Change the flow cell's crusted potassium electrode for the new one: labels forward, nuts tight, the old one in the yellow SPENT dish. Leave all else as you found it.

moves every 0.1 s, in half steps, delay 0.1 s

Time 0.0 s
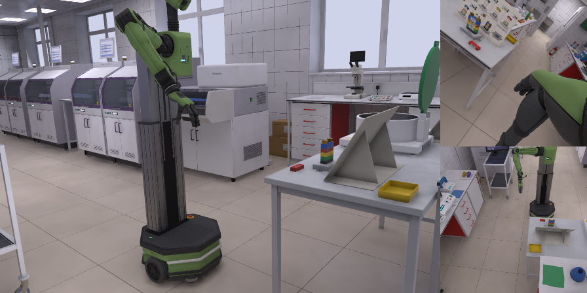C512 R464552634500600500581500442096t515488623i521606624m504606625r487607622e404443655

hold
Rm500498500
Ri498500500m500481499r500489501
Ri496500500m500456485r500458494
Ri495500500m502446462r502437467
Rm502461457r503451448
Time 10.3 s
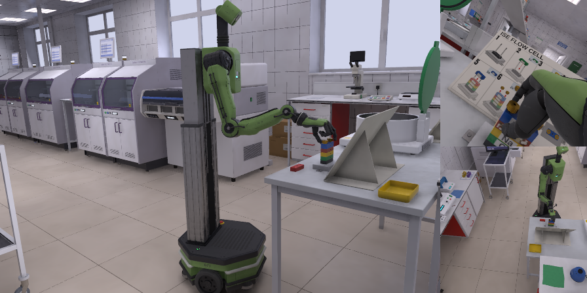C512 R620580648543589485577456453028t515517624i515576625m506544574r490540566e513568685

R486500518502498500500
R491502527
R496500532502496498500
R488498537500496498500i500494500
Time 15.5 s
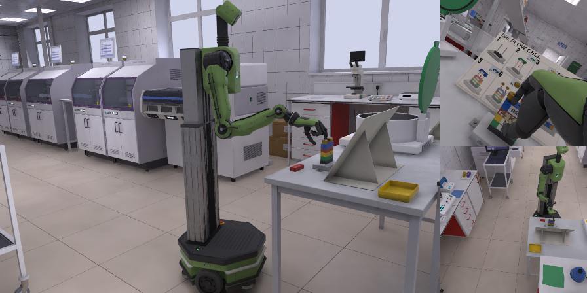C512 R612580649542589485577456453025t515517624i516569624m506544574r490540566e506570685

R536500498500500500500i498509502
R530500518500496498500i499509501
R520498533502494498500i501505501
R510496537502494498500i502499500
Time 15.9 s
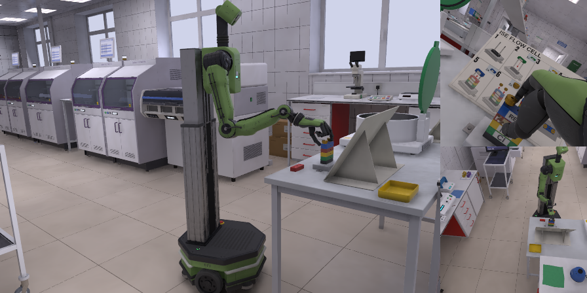C512 R617580648542589486577456453030t515517624i513580626m506544574r490540566e510569686

R492496535i502495500
R474500529i502492500
R467500506i501493500
R468500484498504500500i500492499
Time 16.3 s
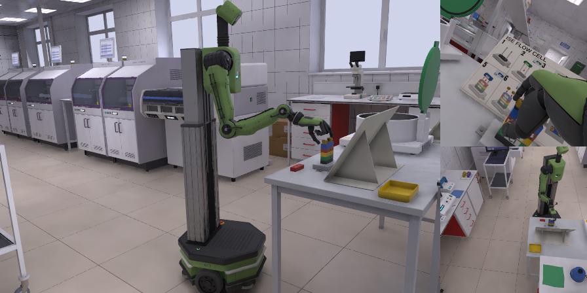C512 R616580655543589488578456455031t515517624i515582626m506544574r490540566e509570690

R480500465498506502500
R495502457500506502500
R516500464500504502500i499503500
R533500478i498506501
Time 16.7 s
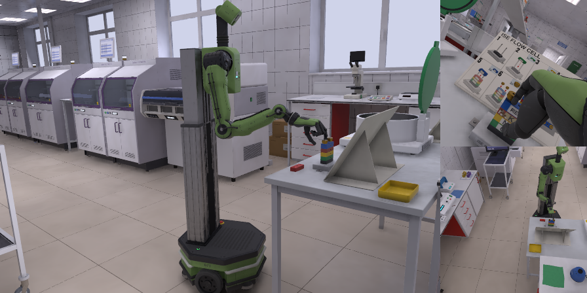C512 R612580650542589486577456453025t515517624i516571624m506544574r490540566e505570686

R534498502500498500500i499507501
R528498519500496498500i500507501
R520498533502494496500i501504500
R510496537i502499500
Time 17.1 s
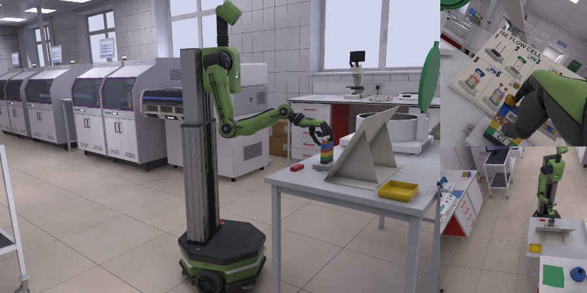C512 R618580649542589486577456453031t515517624i513582625m506544574r490540566e511569687

R490496537500496498500i502495500
R474500529500496500500i502493500
R467500508500500500500i501492500
R468500484498504502500i500492500
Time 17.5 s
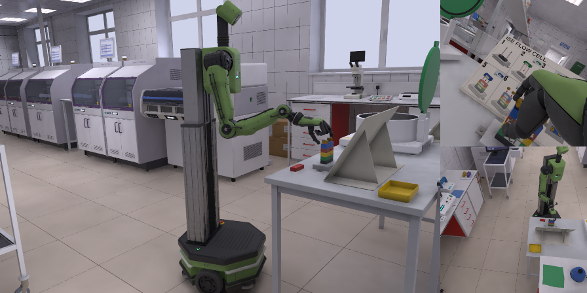C512 R616580655544589488578456455031t515517624i516582626m506544574r490540566e509570690

R480500467498506502500
R495504457500506502500i497500500
R516500464i498502500
R531498477500502500500i498507500
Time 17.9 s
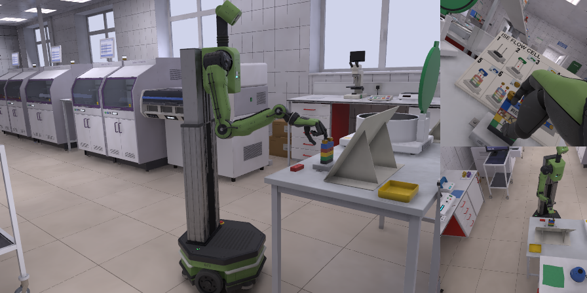C512 R612580649542589485576456453025t515517624i516571625m506544574r490540566e506570685

R534498502500498500500i499507500
R528498521500496498500i500508500
R520496533502494498500i501505500
R510496537500494498500i502499500
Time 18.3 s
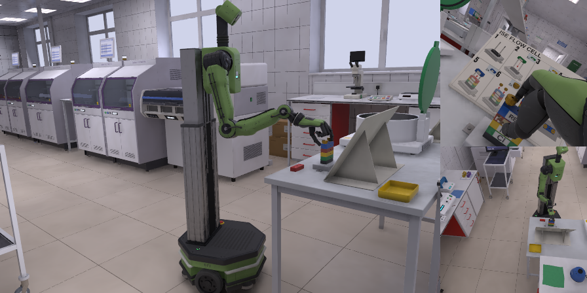C512 R617580648542589486577456453030t515517624i513580625m506544574r490540566e510569686

R492496537i502495501
R474500531i501493501
R465500508i500493500
R468502484500504502500i500492499
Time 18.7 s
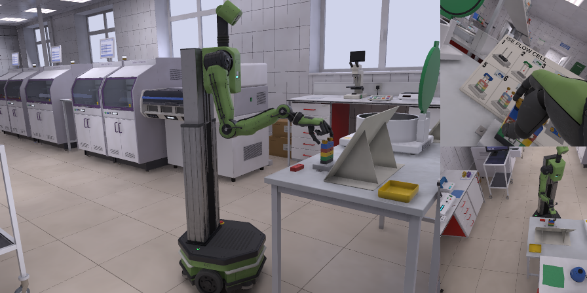C512 R616579656544589488578456455030t515517624i515580626m506544574r490540566e507571690

R480502465500506502500
R495502457500506502500i498500500
R516500466i499503500
R531498479500502500500i498506501
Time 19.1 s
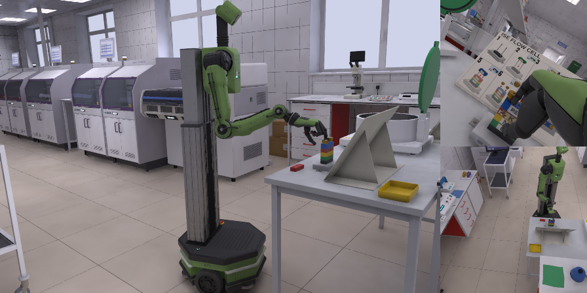C512 R612580649542589485577456453026t515517624i516571625m506544574r490540566e506570685

R534498502500498500500i499507501
R530498520500496498500i500508501
R520498533502494498500i501505500
R508498537500494498500i502499500
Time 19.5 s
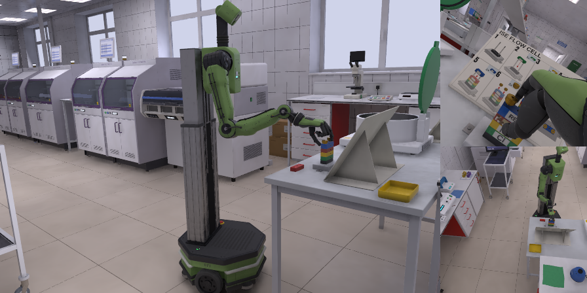C512 R618580649543589486577456453031t515517624i513581626m506544574r490540566e511569687

R490496537500496498500i502495500
R474498529i502493500
R467500508i501491500
R467500486498504502500i500493500
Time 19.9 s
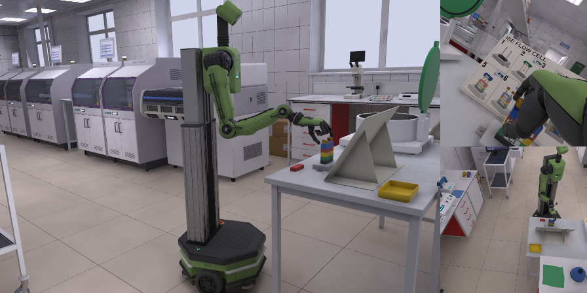C512 R616579655544589488578456455030t515517624i516579626m506544574r490540566e507571690

R480502467498506502500i499496500
R499502462498506502500
R518500468i499503500
R533498480i499505500
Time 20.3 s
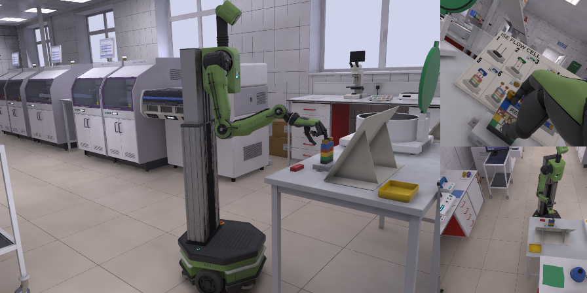C512 R612580650542589485577456453025t515517624i516571625m506544574r490540566e505570686

R539498495i499506500
R538498504500498498500i500505500
R521500507
Ri501500500
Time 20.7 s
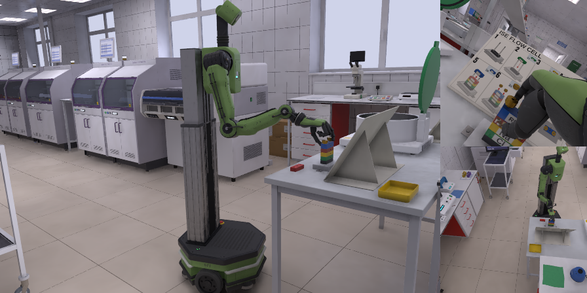C512 R620579648543589485576456453029t515517624i515577625m506544574r490540566e512569685

Ri500499500
hold
R500500502
R495500509
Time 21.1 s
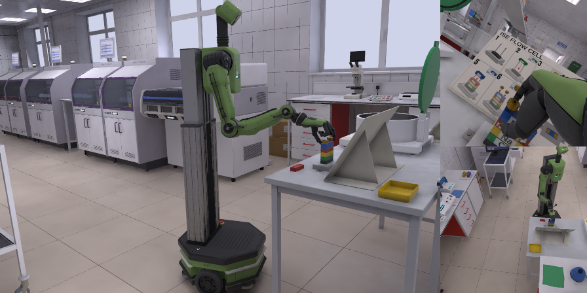C512 R620580648543589485576456453028t515517624i515577625m506544574r490540566e512569685

R490500517502498500500
R493500525
R496500530502496500500
R488500533500496498500i501493500
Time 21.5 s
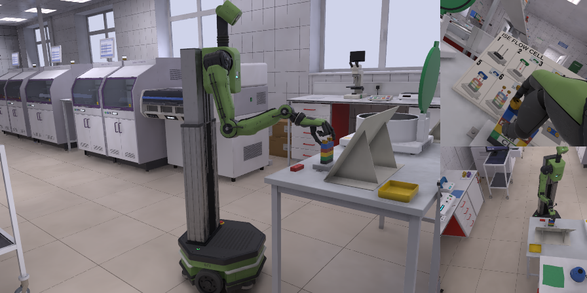C512 R619579651543589487577456454031t515517624i515582625m506544574r490540566e511570689

R473500527i500492500
R465500504500500500500i500493500
R470500482500504502500i500498500
R484500468500506502500i500502500
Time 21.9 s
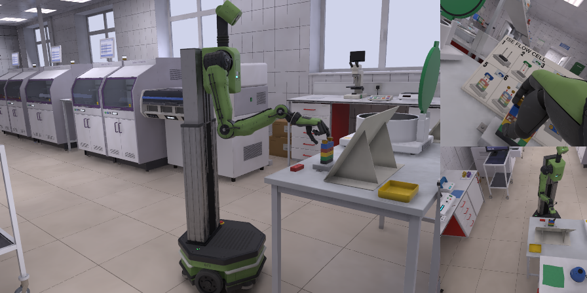C512 R614579655544589487577456455027t515517624i515574625m506544574r490540566e506571690

R500500466498506502500
R518500470i499504500
R533500478i499506500
R539500491500500500500i500506500
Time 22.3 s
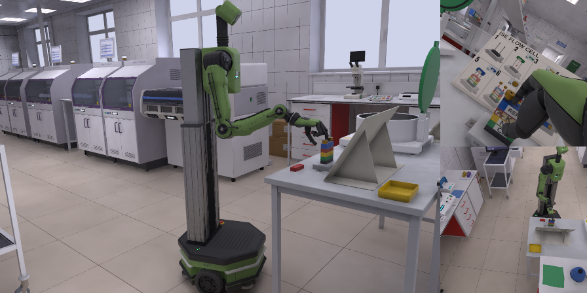C512 R613580649542589485576456453026t515517624i515572625m506544574r490540566e506570685

R538498502500498500500
R521498507
Ri500499500
Ri500498500
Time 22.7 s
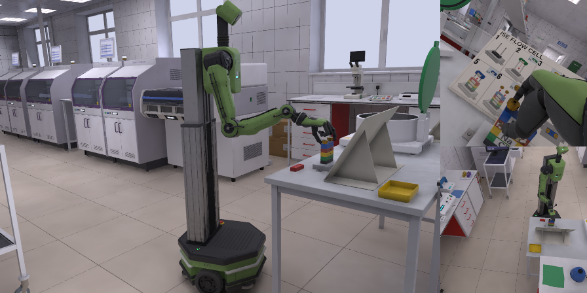C512 R620579648542589485577456453029t515517624i515578625m506544574r490540566e513568685

hold
R502500500500500502500t500504500i500497500
R506496501505502513500i500496500
R508490499507504523500t501500500i500499500
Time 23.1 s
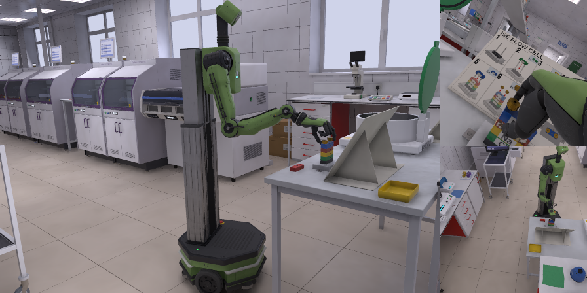C512 R620580648542590486577457453027t515518624i515576625m506544574r490540566e513568685

R510488497509504527500t501504500i501496500m500500499r500500499
R510488499511502529500t500502500i500498500m499500500r500500501
R510488499511502529500t500504500i500496500r501500500
R508488499511502529500t499500500i499500500m500500501r500500501
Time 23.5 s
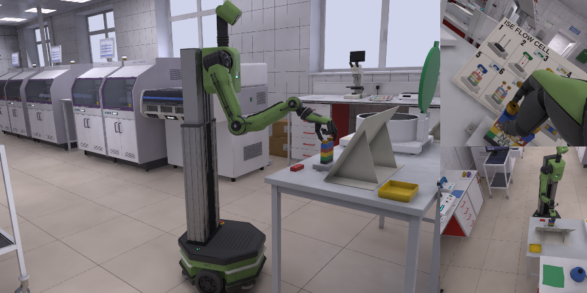C512 R621578648524597491582474449021t515522624i515572625m506544574r490540566e523565684

R508490497513502530500t500504499i500496499m501500500r500500499
R508490497511500527500t500503500i500497500r499500500
R506494499506500517500t500510501i500490501
R502498500503500506500t500502500i500498500
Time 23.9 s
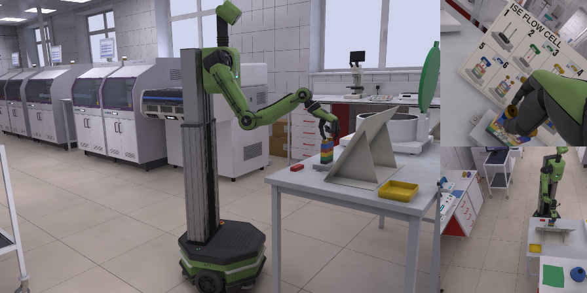C512 R622576648502600499585498447016t515525624i515569625m507543574r490540566e537557681

Ri500498500
Rt500502499i500495499
R500500500t500509498i501490498m499500499r501500498
Rt501514497i502485496m500500497r501500497
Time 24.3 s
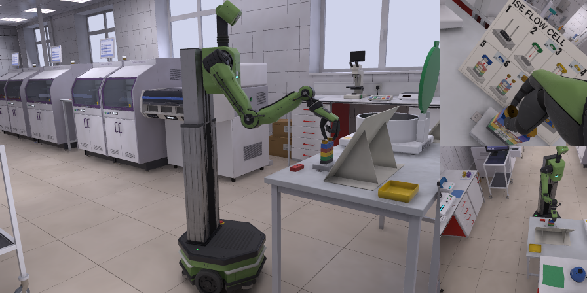C512 R622576648500600500585500447011t515528624i515565625m507543574r489540566e537557681

Rt501514496i502485495m500500497
Rm500500497r500500497
R500492500i502486496m500500497r500500497
R500484500m500500497r500500497
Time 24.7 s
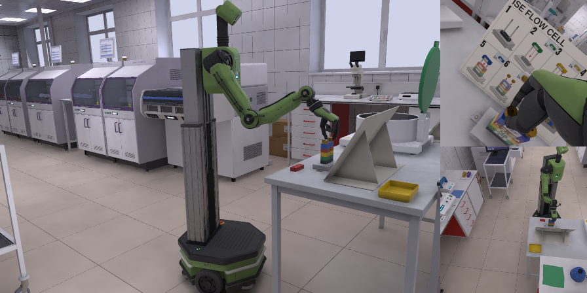C512 R622576648501600500585499447008t515530624i515563625m507544571r490540563e537557681

R500474500m500500497r500500497
R498472500500500500500
R498480500m500500497r500501497
hold
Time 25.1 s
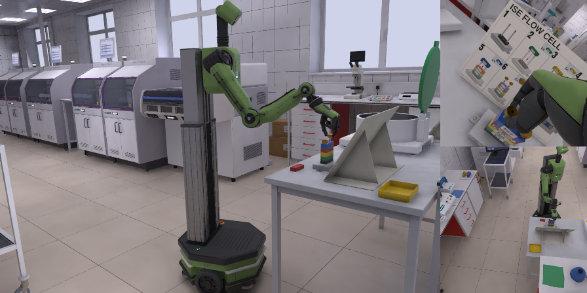C512 R622571648501600500585499447008t515530624i515563625m507544567r490540559e538556680

Rm500500497
Rm500501498r499501499
R504500504
R516498520500492500500
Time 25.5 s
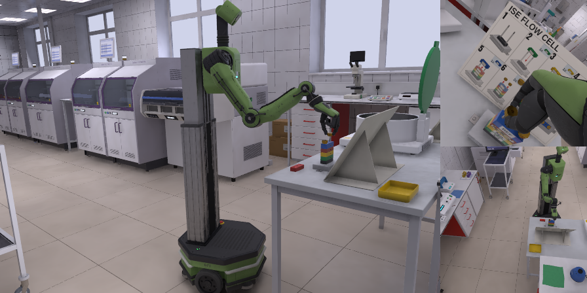C512 R622570648501600500585499447009t515530624i515563625m507545563r490542556e539556680

R532496538500484500500
R549496562500474500500
R561500580500468500500
R565508582498464500500
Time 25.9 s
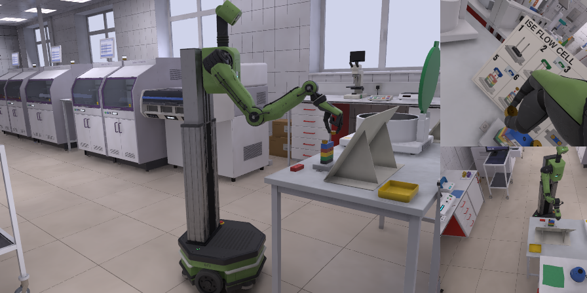C512 R631570660500600500593500463009t515530624i515563625m507545563r489542556e546554687

R560522576498466502500
R542548555500478500500
R524572535502490498500
R510586515
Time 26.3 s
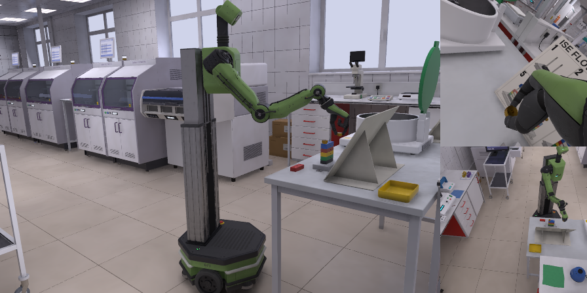C512 R641579671500600500598500479009t515530624i515563625m507545563r489542556e550552694

R504590504
R500590500500502498500
R500584500
R500564500
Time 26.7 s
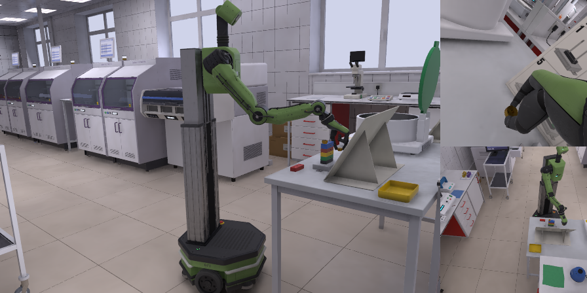C512 R641598672500600500598500478009t515530624i515563625m507545563r489542556e547554695

R500540500
R500526500
R498518500500502500500t502510498i502489497r500501500
R500510498t501503499i501496499
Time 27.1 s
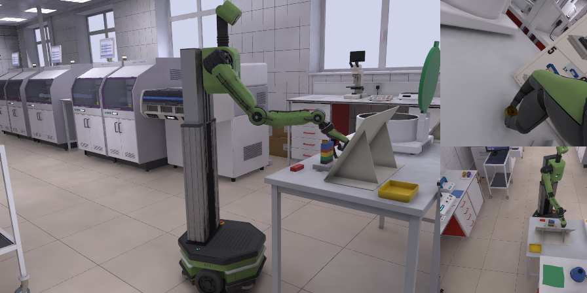C512 R641605672500600500598500478009t515530624i515563625m507545563r489542556e547555695

R500504500500500500500t500499500i500501500r500499500
R500502500t499498500i499502500r500499500
Rt499497500i499503500
Rt500496500i500504500
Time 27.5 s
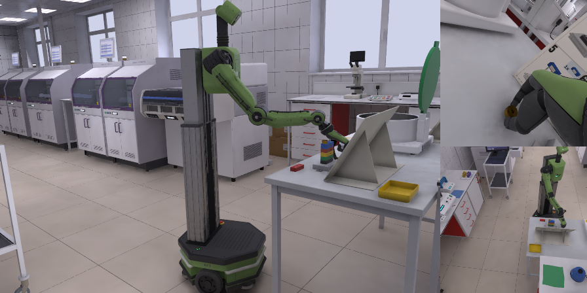C512 R641606672500600500598500478012t515528624i515565626m507545563r489542556e547555695

Rt500493500i500508500m500500502r500499504
Rt500495500m500499507r501498506
R500496500t500498501i500502500m500498508r501499507
R500478500t500496501i500504500m499499507r500500505
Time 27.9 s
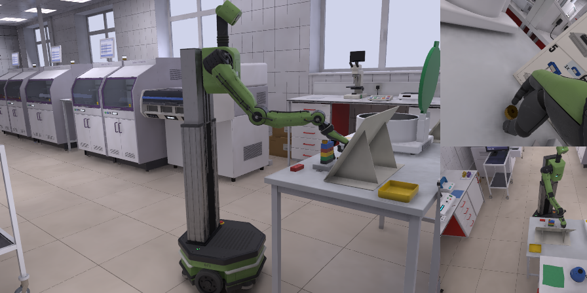C512 R641606672500600500598500478022t515521624i515573626m507543569r490540562e547555695

R500454500t500496500m499500504r500500504
R500424502
R500404502500498500500m500501501
R498396498m500500501
